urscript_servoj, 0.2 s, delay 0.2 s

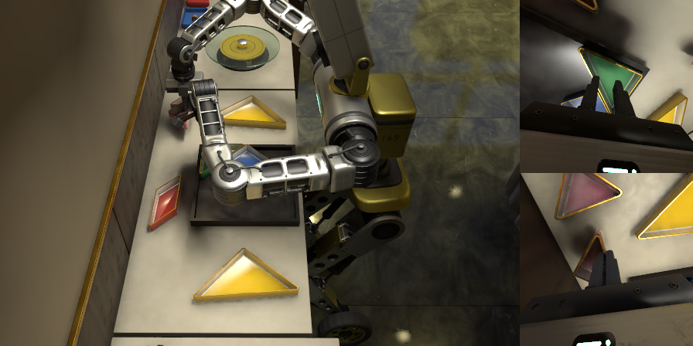R joints 115 40 -121 92 -71 76 -43, 483 -219 79, 0 0 -100, -100 5 0, 2. L joints 87 10 -80 92 87 -99 89, 411 -22 83, 0 0 -100, 14 -99 0, 24. Torso joints 326. Base. Camera 319 1000 1085, -3 -68 -74, -100 5 0
servoj([2.0114, 0.7038, -2.1137, 1.6135, -1.2415, 1.3272, -0.7436]) # right
rq_move(250) # right
servoj([1.5160, 0.1822, -1.4037, 1.6067, 1.5180, -1.7277, 1.5560]) # left
rq_move(199) # left
set_torso([0.326])
set_base([0.000, 0.000, 0.0000])

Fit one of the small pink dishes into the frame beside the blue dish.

servoj([2.0663, 0.7369, -2.0628, 1.7794, -1.2448, 1.3680, -0.8546]) # right
rq_move(255) # right
servoj([1.5023, 0.3954, -1.3727, 1.5845, 1.5058, -1.7425, 1.5795]) # left
set_base([0.000, 0.000, -0.0004])
